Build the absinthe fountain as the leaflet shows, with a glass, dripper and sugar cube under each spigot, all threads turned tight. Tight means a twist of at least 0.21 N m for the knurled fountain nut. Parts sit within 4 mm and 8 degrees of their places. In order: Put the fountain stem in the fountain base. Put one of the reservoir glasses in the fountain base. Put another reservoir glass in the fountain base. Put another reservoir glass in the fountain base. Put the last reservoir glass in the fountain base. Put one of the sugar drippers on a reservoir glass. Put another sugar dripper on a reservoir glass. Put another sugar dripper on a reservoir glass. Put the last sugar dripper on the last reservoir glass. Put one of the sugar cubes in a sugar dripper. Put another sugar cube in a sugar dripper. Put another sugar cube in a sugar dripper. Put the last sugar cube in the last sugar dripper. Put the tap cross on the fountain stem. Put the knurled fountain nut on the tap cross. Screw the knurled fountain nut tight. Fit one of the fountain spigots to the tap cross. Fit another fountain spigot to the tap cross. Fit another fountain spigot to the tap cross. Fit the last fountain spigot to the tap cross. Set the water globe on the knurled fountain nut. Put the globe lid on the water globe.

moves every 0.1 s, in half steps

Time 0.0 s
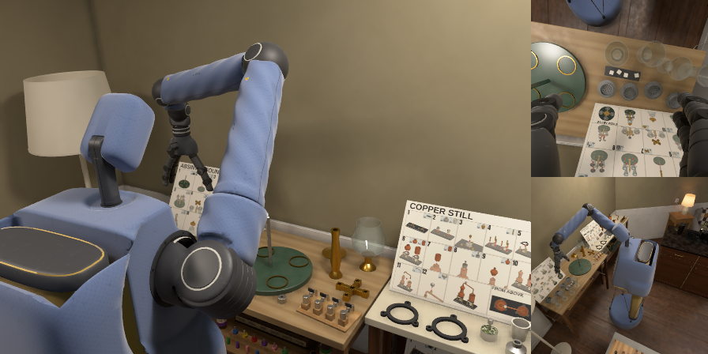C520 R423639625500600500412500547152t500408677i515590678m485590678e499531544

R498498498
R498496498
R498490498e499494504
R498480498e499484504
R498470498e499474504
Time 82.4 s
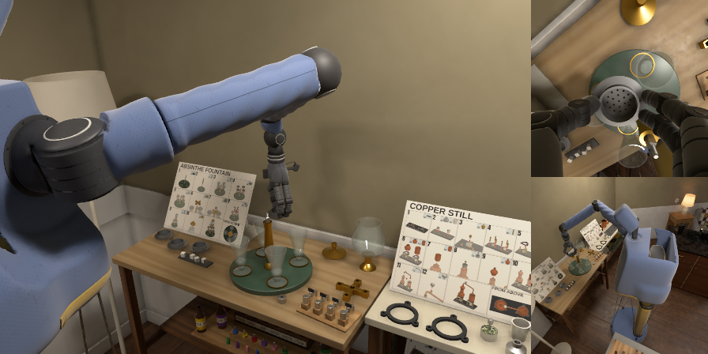C520 R506666617500600500530500405054t500462676i515539678m485539678e529534519

R548522449
R532520462
R518518475
R506510487
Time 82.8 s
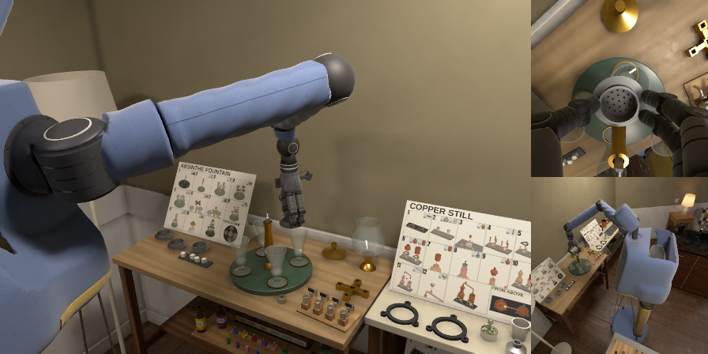C520 R514671609500600500531500405054t500462676i515539678m485539678e534537511

hold
hold
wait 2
R496494499
hold
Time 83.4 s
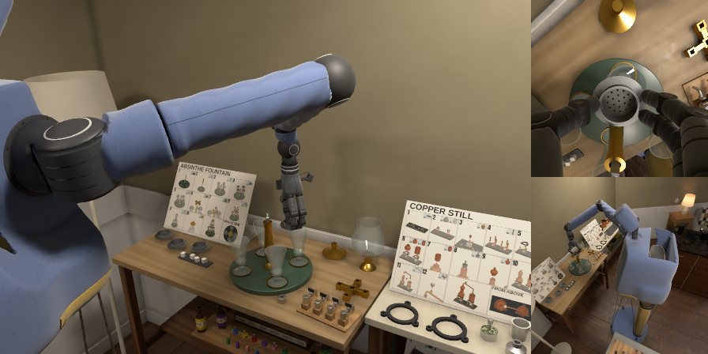C520 R515672608500600500530500405054t500462676i515539678m485539678e534537511

hold
hold
R513502494500500498500
R529510491499500496500e499504504
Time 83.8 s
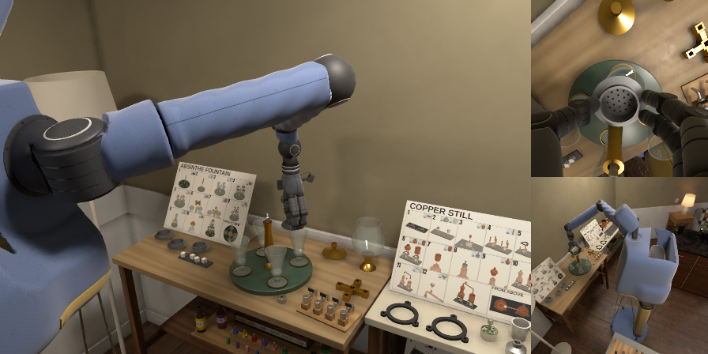C520 R517672607501600500530500405054t500462676i515539678m485539678e534537511

R525518492499500496500
R509520494
R499520496e501526506
R498514498e501528506
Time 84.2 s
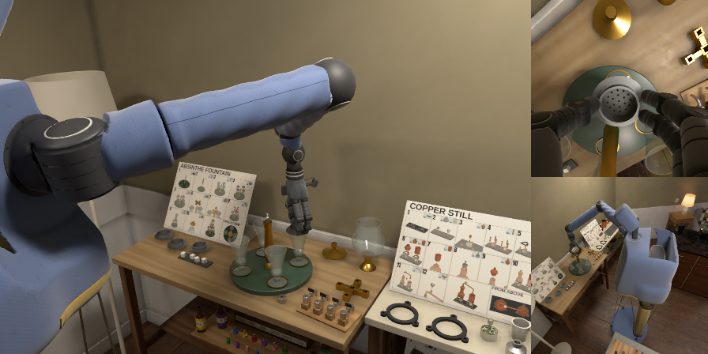C520 R520677607502600499530499405054t500462676i515539678m485539678e534539511

Re501522504
hold
hold
hold
R496494499t500505499i500496499m500496499
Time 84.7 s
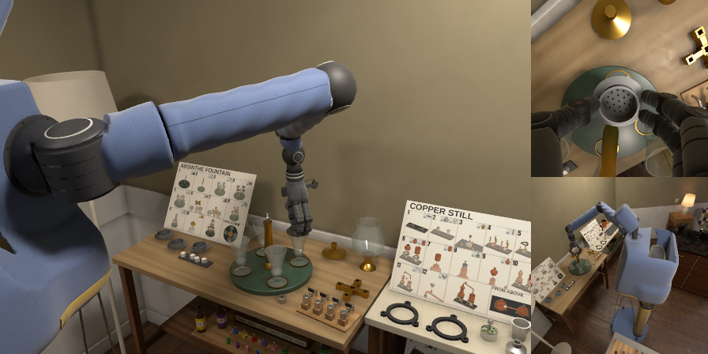C520 R520678607502600500530499405054t500462676i515539678m485539678e535541511

R496490499t500500499i500500499m500500499
R498484498t500498500i500502500m500502500
R498478498t500497500i500503500m500503500
R494462501t500494500i500505500m500505500
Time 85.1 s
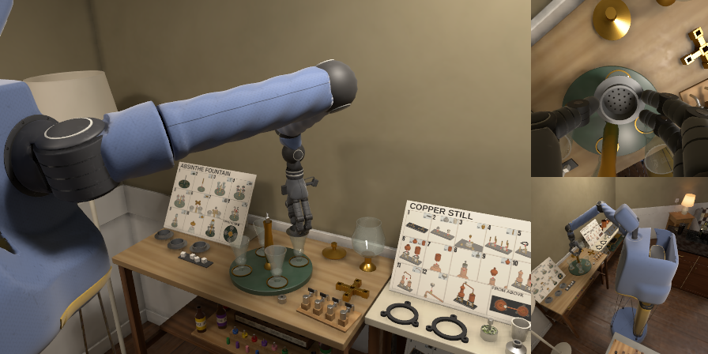C520 R520675607502600500530499405057t500460676i515540678m485540678e535540510

R487444506500498500500t500494500i500505500
R460438525500494500500m500503500
R429444548498490500500
R405462566498490500500e452482579
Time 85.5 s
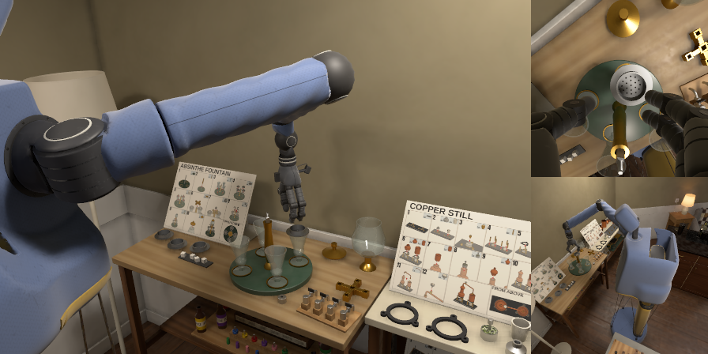C520 R514665611502600500533500406066t500455676i515544678m485544678e532535514

R396480572500492500500e446494588
R392496570500490500500e443502586
R391510563500490500500
R393522554500492500500
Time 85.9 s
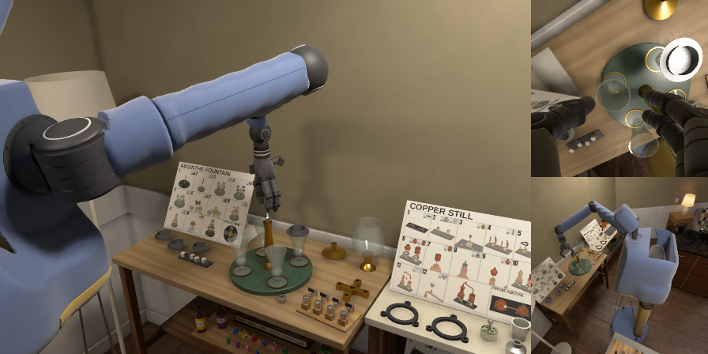C520 R489663628502600499541499409067t500455676i515545678m485544678e520534532

R390532546500492502500
R387544541502492502500
R390550536502492502500e440538569
R390554532502492500500
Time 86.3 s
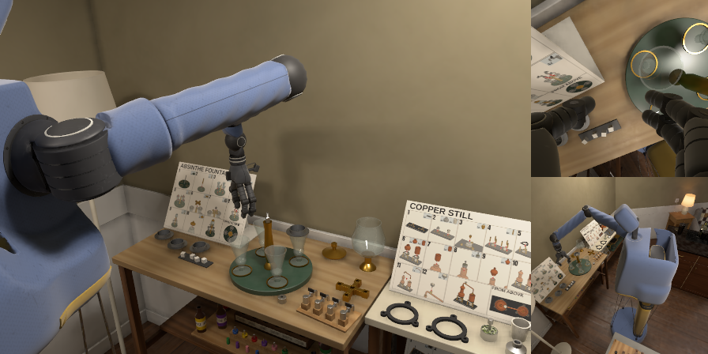C520 R466673637501600499546499411067t500455676i515545678m485544678e508540548

R391556528502492500500
R392562524502492502500
R394564523502492502500
R398564519500494500500
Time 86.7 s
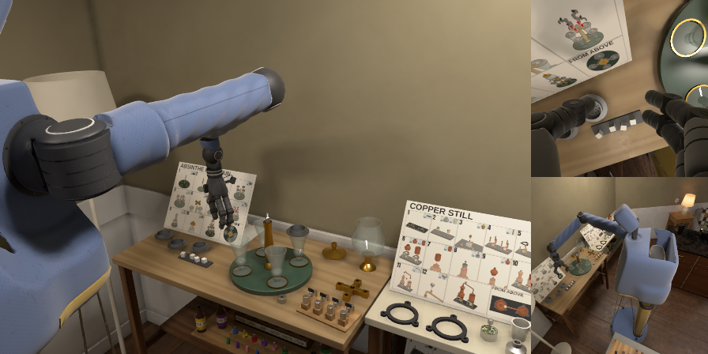C520 R443686644501600500551499414067t500455676i515545678m485544678e494550561

R401562516500494500500
R411556515502494502500
R429548512502494502500e448538531
R454540505
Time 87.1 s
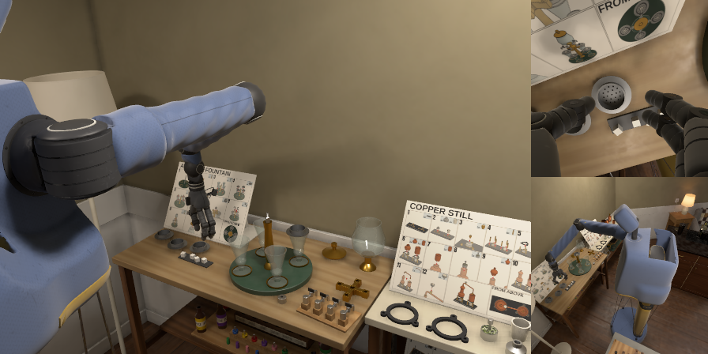C520 R425699647500600499555499416067t500455676i515545678m485544678e481559570

R476530502
R490516500
hold
hold
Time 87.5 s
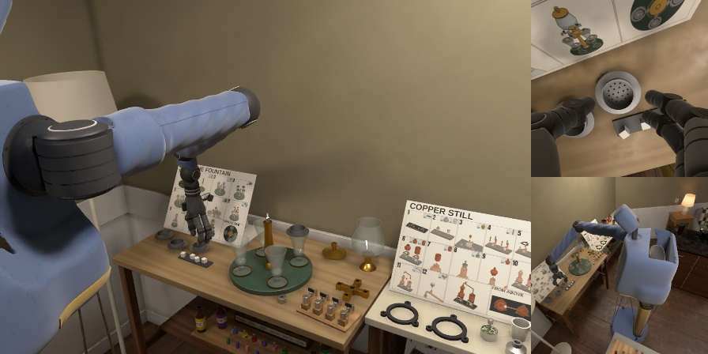C520 R422704648500600500555500417067t500455676i515545678m485544678e478562571

hold
R498518502
R499538504
R498542502
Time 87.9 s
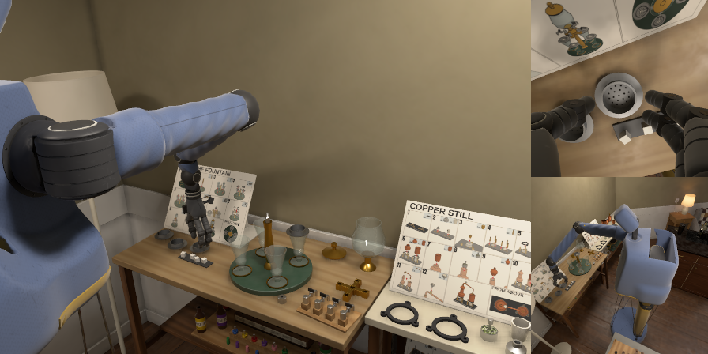C520 R422707648500600500555500417067t500455676i515545678m485544678e477566572

R498528502
R498514498
hold
R498496498502500500500
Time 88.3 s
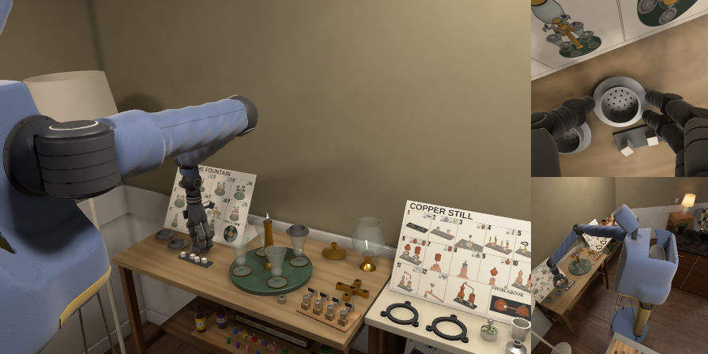C520 R422712649500600500555500417067t500455676i515545678m485544678e476569572

hold
Rt500504501i500496500m500496500
Ri500495500m500495500
Rt500505500i500495500
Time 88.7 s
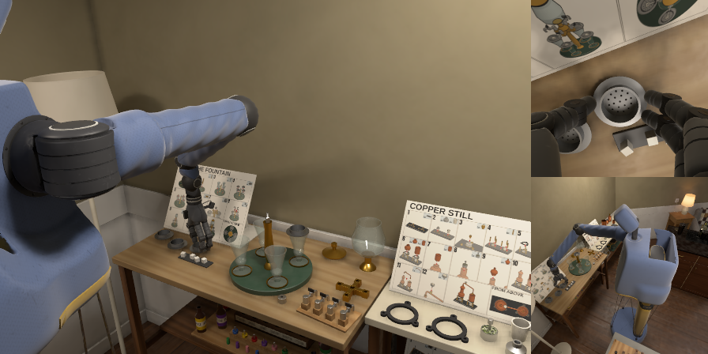C520 R422712649500600500555500417062t500457677i515542678m485542678e476568572

Rt500505500i500495500m500495500
Rt500505500i500495500m500499500
Rt500505500i500495500m500501500
Rt500499500i500495500m500501500
Rt500502500i500498500m500498500
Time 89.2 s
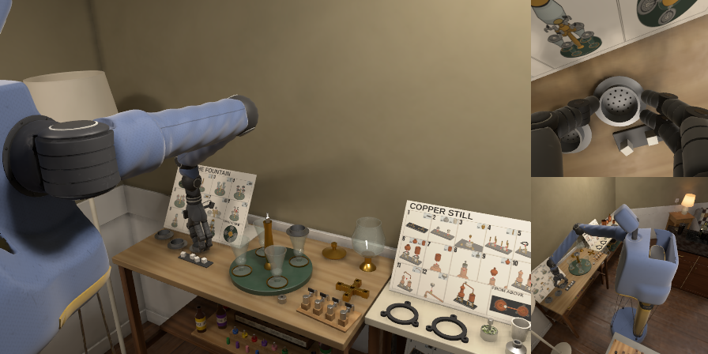C520 R422712649500600500555500417056t500461677i515539678m485540678e476568572

Rt500506499i500495499m500495500
Rt500511498i500493499m500492499
Rt500511497i500492498m500492498
Rt500511497i500491498m500491498
R497494496
R501474492t500510498i500490498
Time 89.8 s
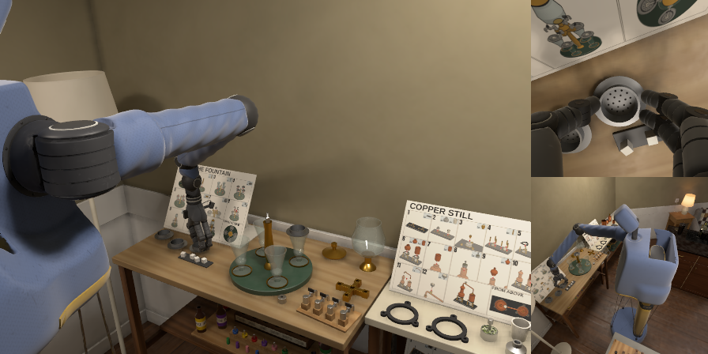C520 R422712649500600500555500417054t500462676i515539678m485540678e476568572

R506448485
R520428462
R534420438
R546418422
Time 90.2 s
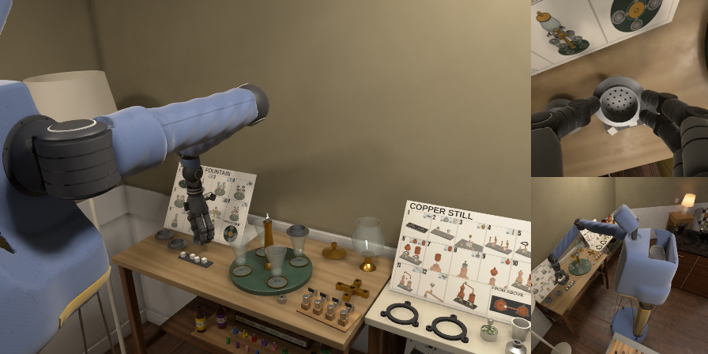C520 R427699641500600501555501417054t500462676i515539678m485540678e487558566

R547420417e576440445
R549422415
R549426415
R554430412
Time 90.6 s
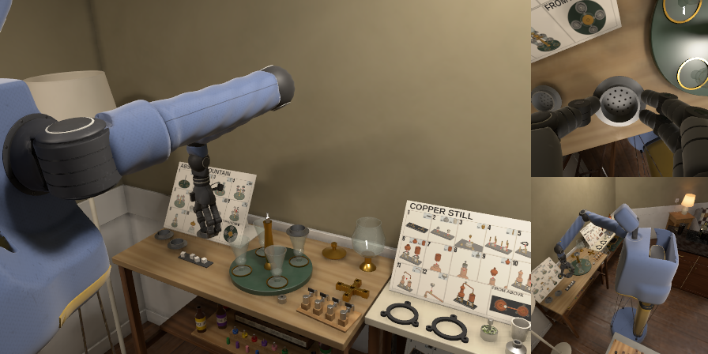C520 R438683623500600502555501417054t500462676i515539678m485540678e504546552

R561432415
R569440414
R575448415e570464409
R582458418e564470408
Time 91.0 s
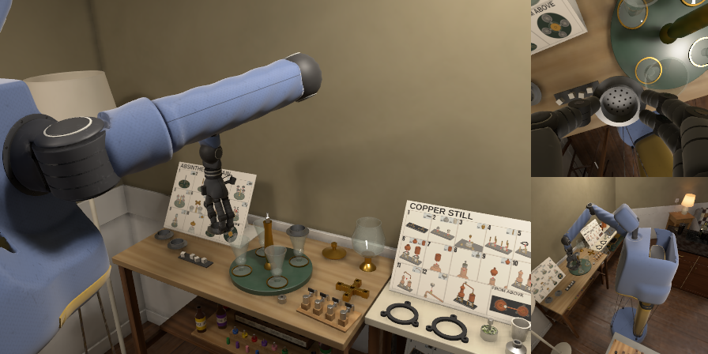C520 R452670605500600502555501417054t500462676i515539678m485540678e520537533

R588466421e567480400
R595478426e562492399
R600488429e558498397
R596498433e551508402
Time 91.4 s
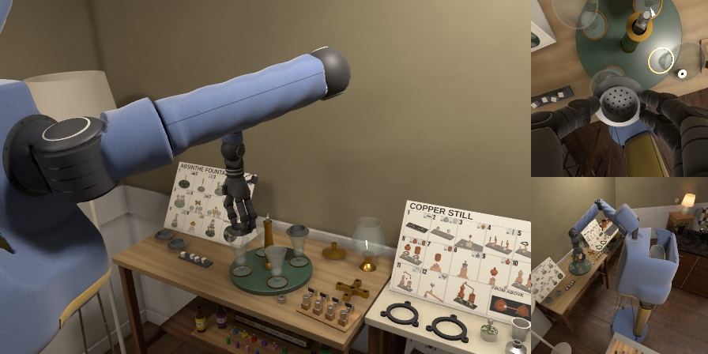C520 R473666589500600501555501417054t500462676i515539678m485540678e534534511

R594502440e545510405
R581508448e534512421
R564514457
R540520473
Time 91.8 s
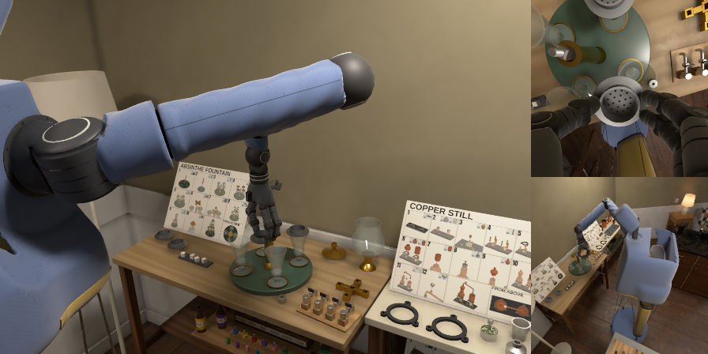C520 R491668577500600501555501417054t500462676i515539678m485540678e541536493

R520524487
R507516495
hold
hold
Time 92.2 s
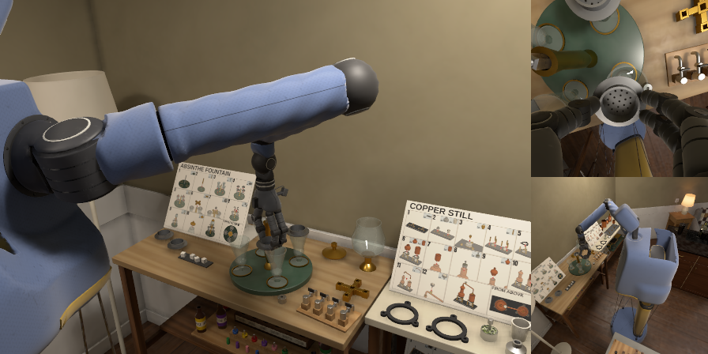C520 R494672576500600500555500417054t500462676i515539678m485540678e542538491

hold
R514502498500500498500
R528510499499500496500
R524518500
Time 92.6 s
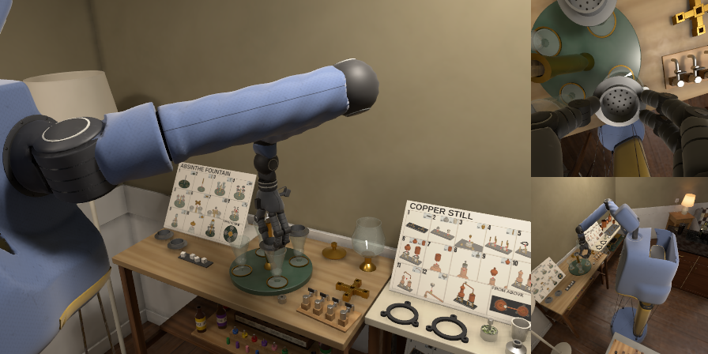C520 R497673576501600500555499417054t500462676i515539678m485540678e543539490

R510520500e502526502
R500518500e502532502
R496514499e504530497
R495506497e502522498
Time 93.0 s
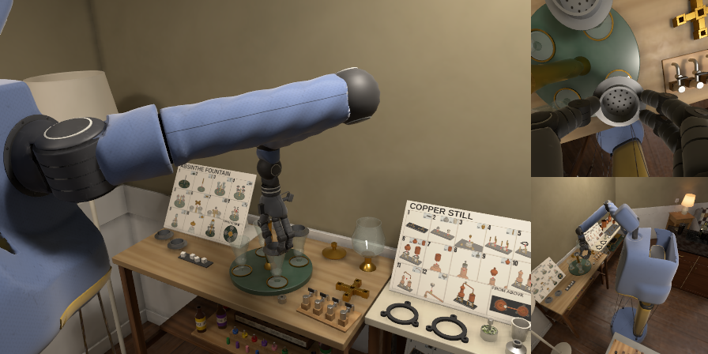C520 R499678576502600499555499417054t500462676i515539678m485540678e543543490

hold
hold
hold
hold
R500498498
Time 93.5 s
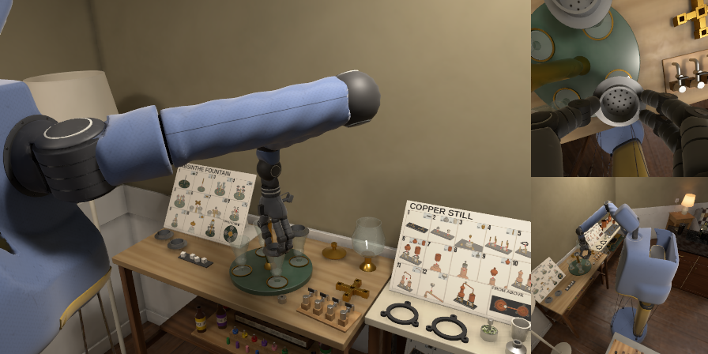C520 R499678576502600500555499417054t500462676i515539678m485540678e543544490

hold
hold
hold
R498494498t500505499i500495499m500495499
R498490498t500501500i500501500m500500501
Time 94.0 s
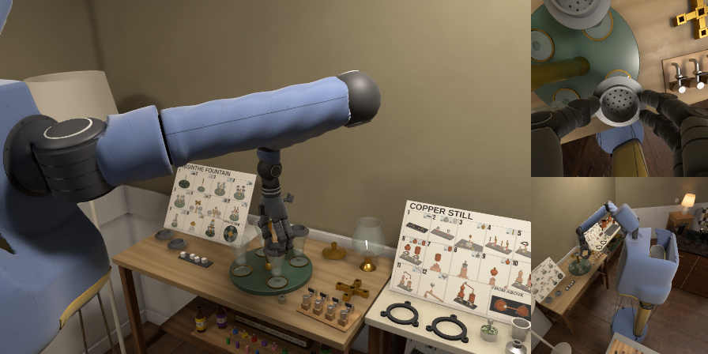C520 R499678576502600500555499417055t500462676i515539678m485540678e544544490

R496486499t500498500i500502500m500502500
R494480501t500497500i500503500m500503500
R488466504t500495500i500504500m500504499
R473456510498504500500t500493500i500504500
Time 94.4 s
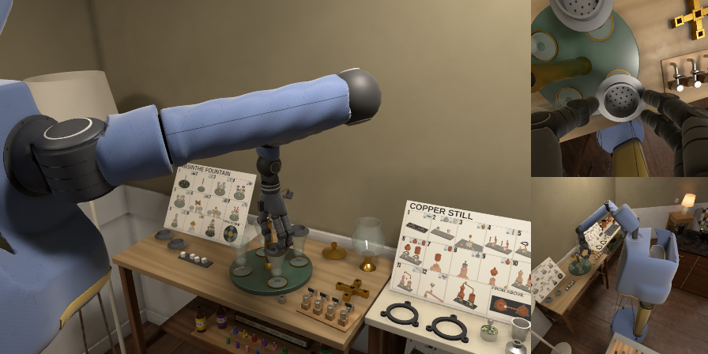C520 R499674576502600500555499417060t500459676i515541678m485542678e544543489

R438462528500508500500
R407476548500510500500m500501500e469486580
R390488557500510500500
R386492559500512500500
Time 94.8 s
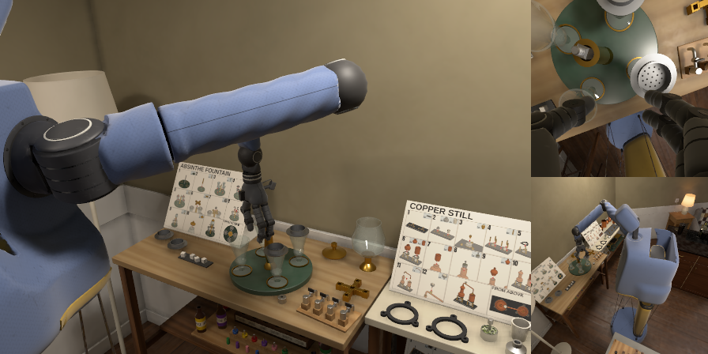C520 R481669585501600500549499413067t500454676i515544678m485544678e537539505

R386498557500512500500
R386502559500512500500e444506602
R391510563500512500500e436512604
R394518568500510502500e437522596
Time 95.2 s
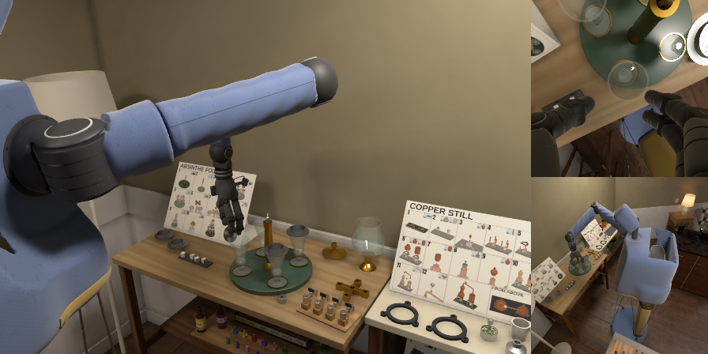C520 R458670599502600499541498409068t500454676i515544678m485545678e525540528

R399526573502510502500e432528592
R402530579502512502500
R407536578502510500500
R409540578502510500500
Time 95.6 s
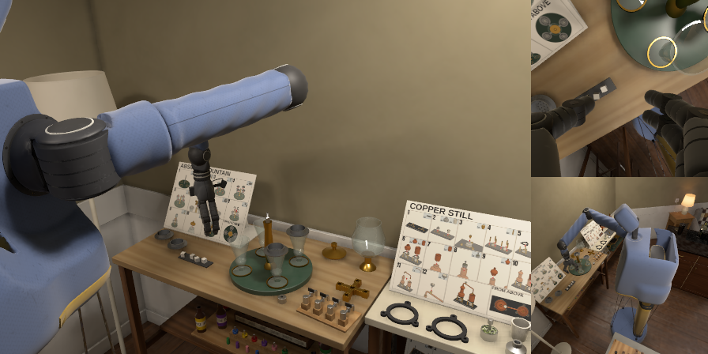C520 R437677616501600499534499406068t500454676i515544678m485545678e508547548

R412542579502510500500
R414546581502510500500e413544573
R414546583504512501500
R416548583504512501500
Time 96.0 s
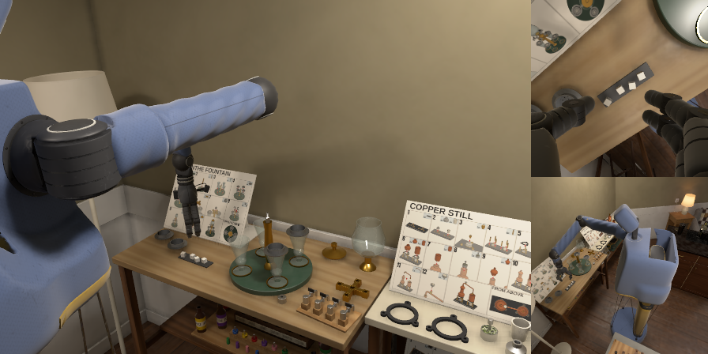C520 R418687633500600499526499403068t500454676i515544678m485545678e489556565

R422548582504510499500
R426548581502508500500
R435544572502508500500
R447538559504508499500
